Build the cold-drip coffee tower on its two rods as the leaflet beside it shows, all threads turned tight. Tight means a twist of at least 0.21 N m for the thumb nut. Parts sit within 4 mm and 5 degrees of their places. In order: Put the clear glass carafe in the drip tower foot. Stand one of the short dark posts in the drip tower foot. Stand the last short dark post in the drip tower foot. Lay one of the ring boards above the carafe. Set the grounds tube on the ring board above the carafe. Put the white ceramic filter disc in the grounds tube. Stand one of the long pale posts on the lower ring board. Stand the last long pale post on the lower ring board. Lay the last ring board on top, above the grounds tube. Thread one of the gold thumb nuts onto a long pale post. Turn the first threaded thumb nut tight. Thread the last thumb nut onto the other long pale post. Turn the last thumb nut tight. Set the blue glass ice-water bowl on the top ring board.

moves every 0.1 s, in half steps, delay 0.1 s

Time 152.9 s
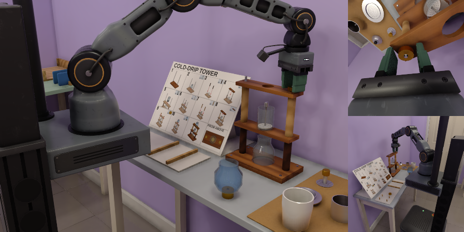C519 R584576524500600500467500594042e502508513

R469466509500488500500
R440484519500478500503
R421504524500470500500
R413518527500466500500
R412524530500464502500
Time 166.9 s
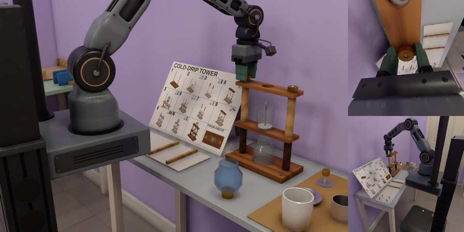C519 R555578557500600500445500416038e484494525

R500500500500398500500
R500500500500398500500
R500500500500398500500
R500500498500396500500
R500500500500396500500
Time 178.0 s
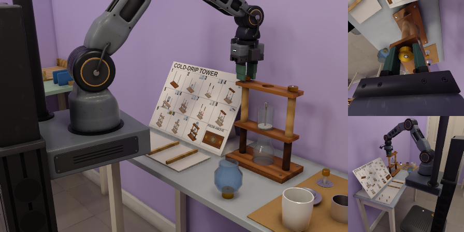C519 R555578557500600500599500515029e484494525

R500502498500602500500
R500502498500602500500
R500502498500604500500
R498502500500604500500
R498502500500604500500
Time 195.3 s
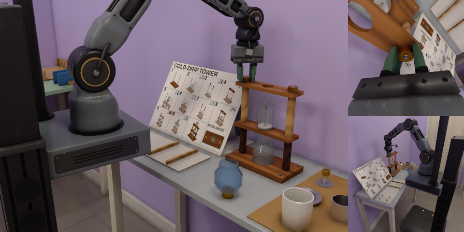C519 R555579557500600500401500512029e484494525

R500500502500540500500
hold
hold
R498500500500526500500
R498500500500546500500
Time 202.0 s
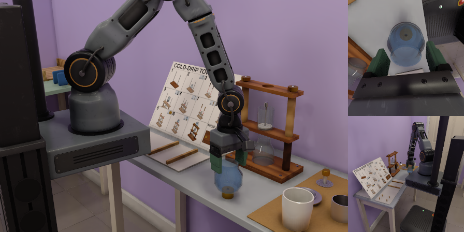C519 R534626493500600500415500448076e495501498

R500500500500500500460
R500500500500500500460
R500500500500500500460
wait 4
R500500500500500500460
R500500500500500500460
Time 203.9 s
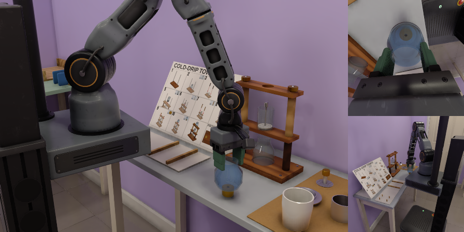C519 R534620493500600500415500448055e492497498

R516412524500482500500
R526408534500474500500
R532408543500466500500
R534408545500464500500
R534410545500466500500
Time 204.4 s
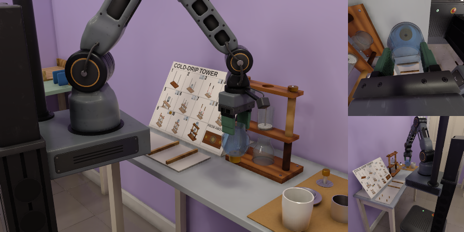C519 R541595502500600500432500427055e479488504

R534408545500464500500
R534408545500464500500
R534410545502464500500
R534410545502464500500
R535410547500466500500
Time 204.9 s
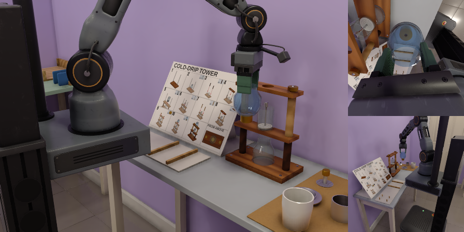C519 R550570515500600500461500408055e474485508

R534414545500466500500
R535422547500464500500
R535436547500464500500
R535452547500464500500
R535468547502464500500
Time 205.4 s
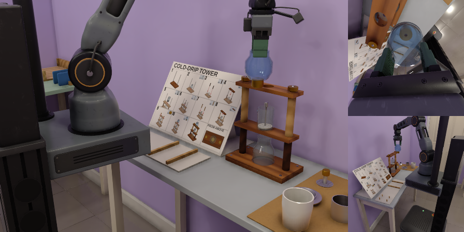C519 R560550528500600500494500400055e478487512

R534484545502464500500
R534494545500464498500
R532510541500468498500
R524524532500474500500
R513530518500484500500
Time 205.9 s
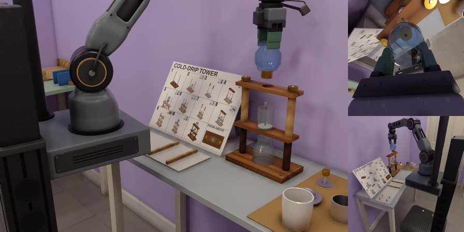C519 R569552540500600500527500404055e487494518

R505530505
R500518500
hold
hold
hold
R500504500
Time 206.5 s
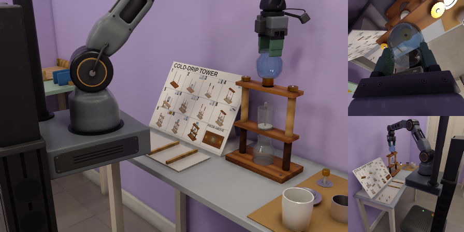C519 R569555540500600500528500404055e488495518

R500510500
R500512500
R500512500
R500516500
R500520500
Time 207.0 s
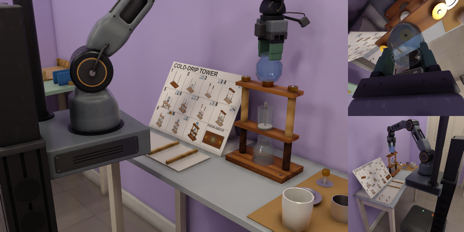C519 R569559540500600500528500404055e489496518

R500520500
R500516500
R500508500
hold
hold
R500502500500500500512
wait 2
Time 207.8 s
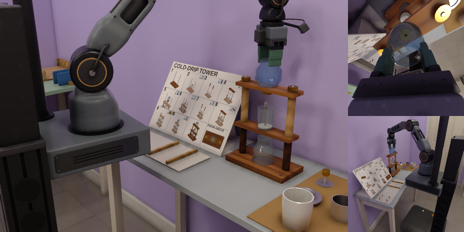C519 R569562540500600500528500404055e489496519

hold
R500500500
hold
R500490500500500500527
R500472500
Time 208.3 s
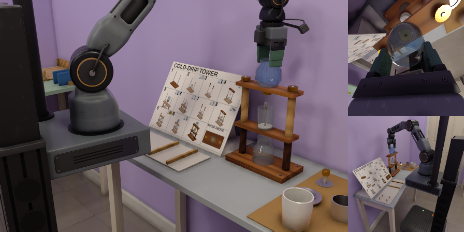C519 R569562540500600500528500404071e489496519

R495454495
R485438486
R469440473
R450454456
R438466446
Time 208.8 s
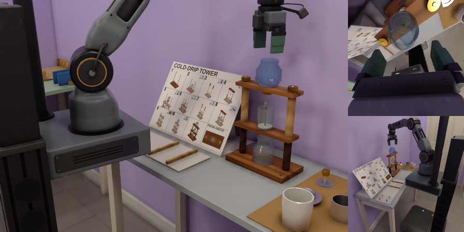C519 R564549536500600500528500404094e480489515

R433470443
R438474446
R447476452
R459482464
R471488475
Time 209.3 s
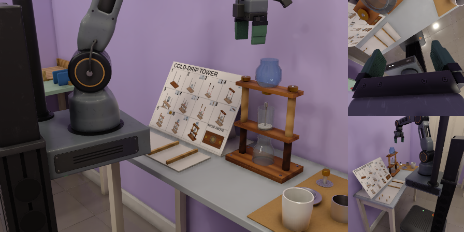C519 R548541522500600500528500404094e464481509

R483494485
hold
hold
hold
hold
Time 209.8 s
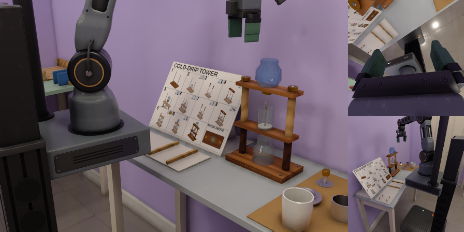C519 R544540519500600500528500404094e461480508

hold
hold
hold
hold
hold
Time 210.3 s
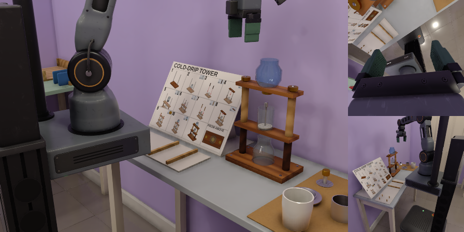C519 R544540519500600500528500404094e461480508

hold
hold
hold
hold
hold
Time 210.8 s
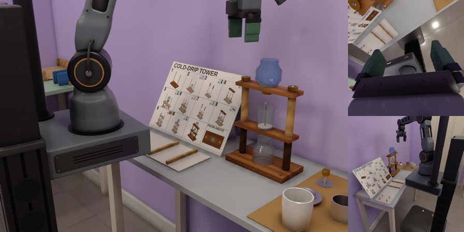C519 R544540519500600500528500404094e461480508

done
